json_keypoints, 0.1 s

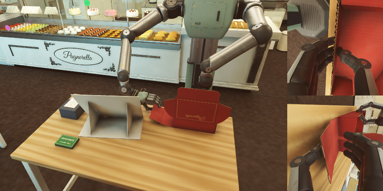R 491 -239 855, -3 88 -48, -1 48 88, 37, tips 0 -28 145, 23 26 146, 0 26 147, -23 26 147. L 441 33 856, -17 0 -99, 99 3 -17, 0, tips 0 9 143, 23 -5 146, 0 -5 146, -23 -5 146. Base. Camera 1522 0 1642, -80 -25 -55, -28 96 -3
{"right": {"points": [494.2, -344.2, 912.5, 491.0, -252.2, 830.6, 490.4, -225.3, 880.4], "thumb": [0.0, -28.2, 144.6], "index": [23.0, 25.8, 146.2], "middle": [0.0, 26.0, 146.7], "ring": [-23.0, 25.6, 146.7]}, "left": {"points": [461.6, 33.0, 973.8, 451.3, 32.8, 853.8, 431.6, 32.2, 857.2], "thumb": [0.0, 9.1, 143.5], "index": [23.0, -4.9, 146.1], "middle": [0.0, -5.0, 146.2], "ring": [-23.0, -5.0, 146.3]}, "base": [0.0, 0.0, 0.000]}

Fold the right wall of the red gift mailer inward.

{"right": {"points": [500.8, -319.1, 953.0, 498.3, -223.9, 874.7, 498.0, -199.1, 924.9], "thumb": [0.0, -27.3, 144.3], "index": [23.0, 26.1, 146.3], "middle": [0.0, 26.4, 146.8], "ring": [-23.0, 26.2, 147.3]}, "left": {"points": [461.0, 33.5, 969.3, 450.5, 33.5, 849.3, 430.8, 33.0, 852.7], "thumb": [0.0, -15.0, 129.4], "index": [23.0, 10.8, 138.3], "middle": [0.0, 10.4, 138.7], "ring": [-23.0, 10.0, 139.4]}, "base": [0.1, 0.0, 0.000]}
